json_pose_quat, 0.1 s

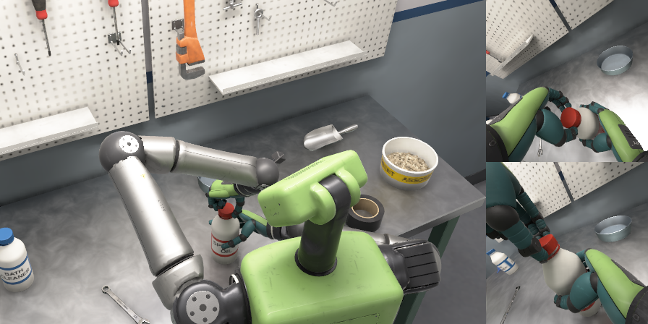R 428 81 990, -11 90 -42, 99 12 0, 68, tips 15 11 124, 21 99 126, 4 88 126, -13 90 122, -27 90 108. L 429 69 1090, -2 2 -100, -77 -63 0, 38, tips 15 -21 124, 24 -75 126, 6 -73 126, -10 -40 66, -22 -39 59. Camera -570 366 2199, 70 -23 -67, -27 -96 5
{"right": {"position": [0.428, 0.081, 0.990], "rotation": [0.403, -0.558, -0.632, -0.356], "gripper": 0.068, "thumb": [0.015, 0.011, 0.124], "index": [0.021, 0.099, 0.126], "middle": [0.004, 0.088, 0.126], "ring": [-0.013, 0.090, 0.122], "little": [-0.027, 0.090, 0.108]}, "left": {"position": [0.429, 0.069, 1.090], "rotation": [0.007, -0.903, 0.429, 0.012], "gripper": 0.038, "thumb": [0.015, -0.021, 0.124], "index": [0.024, -0.075, 0.126], "middle": [0.006, -0.073, 0.126], "ring": [-0.010, -0.040, 0.066], "little": [-0.022, -0.039, 0.059]}}

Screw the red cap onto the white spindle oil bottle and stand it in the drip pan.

{"right": {"position": [0.428, 0.082, 0.990], "rotation": [0.403, -0.559, -0.632, -0.355], "gripper": 0.052, "thumb": [0.018, 0.052, 0.113], "index": [0.021, 0.086, 0.129], "middle": [0.004, 0.071, 0.123], "ring": [-0.012, 0.084, 0.122]}, "left": {"gripper": 0.027, "thumb": [0.015, -0.031, 0.122], "index": [0.024, -0.068, 0.125], "middle": [0.006, -0.066, 0.124], "ring": [-0.010, -0.041, 0.065], "little": [-0.021, -0.039, 0.058]}}
